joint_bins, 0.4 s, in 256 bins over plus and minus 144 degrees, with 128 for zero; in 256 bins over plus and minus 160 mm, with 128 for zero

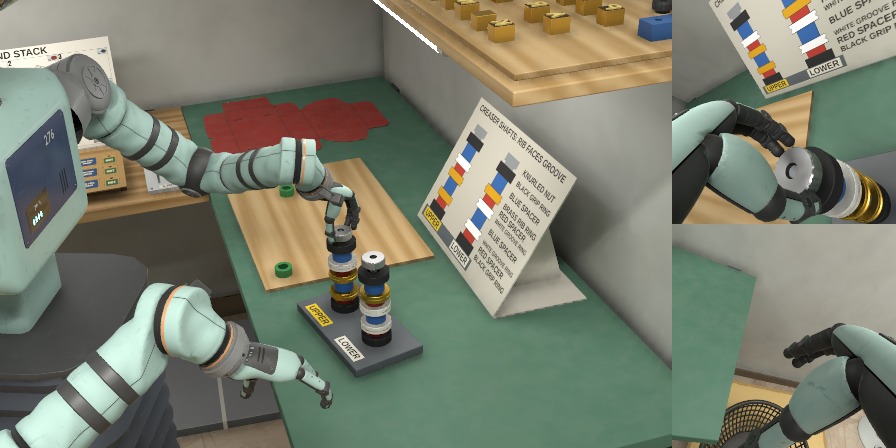R joints 21 52 -15 124 75 -90 78, 440 -221 1057, 0 34 -94, 100 0 0, 81, tips 13 -10 103, 18 89 104, 3 90 105. L joints 25 35 -22 110 73 -158 154, 446 315 983, 0 0 -100, -45 -89 0, 46, tips 13 -10 105, 20 -68 106, 6 -69 105. Torso joints 362. Base. Camera 643 -1045 1765, -13 86 -49, 99 12 -6

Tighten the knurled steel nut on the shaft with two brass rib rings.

128 128 128 128 128 128 128 255 128 128 128 128 128 128 128 128 128 128 128 128 128 128 129 127 111 128 124 128 128 133 128 128 132 128 128 128 128 128
